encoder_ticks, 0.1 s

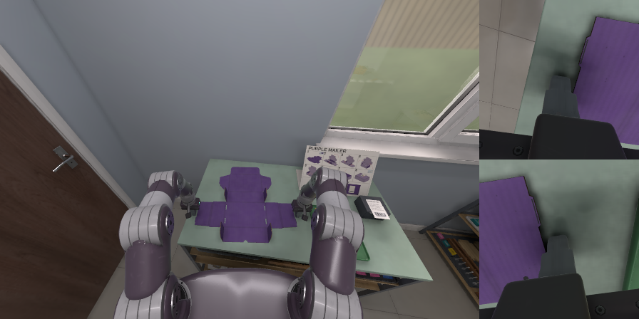R joints 20 63 22 72 0 22 -18, 476 -340 14, 0 0 -100, -4 -100 0, 0. L joints 9 56 37 60 0 26 -10, 495 260 15, 0 0 -100, -2 -100 0, 0. Torso joints 761. Base. Camera 27 -1 882, 73 -1 -69, -1 -100 0
2277,2766,2299,2867,2050,2303,1841,0,2153,2690,2473,2732,2044,2343,1934,0,761,0,0,2048

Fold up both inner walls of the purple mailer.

2270,2767,2301,2867,2050,2301,1848,0,2147,2692,2473,2730,2044,2343,1940,0,761,0,0,2048
